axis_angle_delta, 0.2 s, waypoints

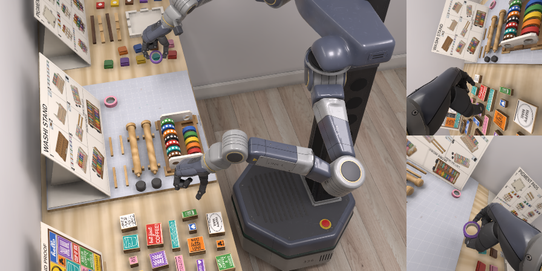R 509 -243 137, 1 3 -100, 99 -15 0, 27, tips 15 17 124, 15 73 125, 7 45 64, -10 43 57, -21 42 52. L 517 368 164, 23 26 -94, -75 66 0, 34, tips 15 -13 124, 15 -80 126, 6 -44 74, -10 -40 66, -21 -39 60. Base. Camera 652 1258 1476, -13 -63 -77, -97 22 -2

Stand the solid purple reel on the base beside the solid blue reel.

right position: 0.2 0.1 -0.1; rotation: -0.06 0.95 0.30 0.1; gripper: 1.2; thumb: 0.0 0.7 -0.1; index: 0.1 -0.7 -0.1; middle: 0.0 0.0 0.0; ring: 0.0 -0.1 0.0; little: 0.0 0.0 0.0
left position: 0.2 0.0 -0.1; rotation: 0.28 0.86 -0.42 0.1; gripper: 3.4; thumb: 0.0 0.0 0.0; index: 0.0 -0.1 0.0; middle: 0.0 0.0 0.0; ring: 0.0 0.0 0.0; little: 0.0 0.0 0.0
base: -3.0 0.7 -4.0
